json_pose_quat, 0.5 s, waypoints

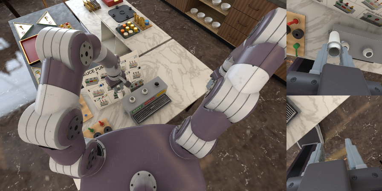R 331 -457 1069, -1 0 -100, 1 -100 0, 48. L 408 72 1046, -1 2 -100, 52 -85 -2, 30. Base. Camera 6 -12 1696, 46 -7 -89, -15 -99 0
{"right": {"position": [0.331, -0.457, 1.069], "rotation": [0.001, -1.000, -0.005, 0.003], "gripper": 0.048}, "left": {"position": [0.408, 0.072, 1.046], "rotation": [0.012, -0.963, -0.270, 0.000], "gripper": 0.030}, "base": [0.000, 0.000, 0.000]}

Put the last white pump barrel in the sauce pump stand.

{"left": {"position": [0.416, 0.000, 1.051], "rotation": [0.007, -0.961, -0.276, 0.001], "gripper": 0.024}}
